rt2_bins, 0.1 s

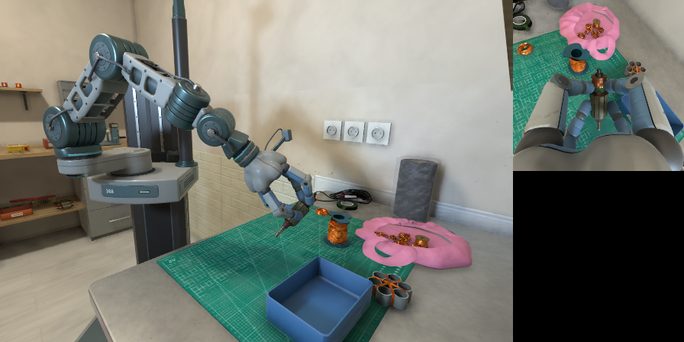R 364 550 145, -6 73 -68, 86 -31 -41, 37, tips 0 -22 154, 26 0 156, 0 33 156, -31 0 156. Camera 920 447 356, -97 0 -23, -1 100 2

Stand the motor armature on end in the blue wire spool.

0 123 135 132 141 133 129 220 128 128 128 128 128 128 128 128 128 128 128 128
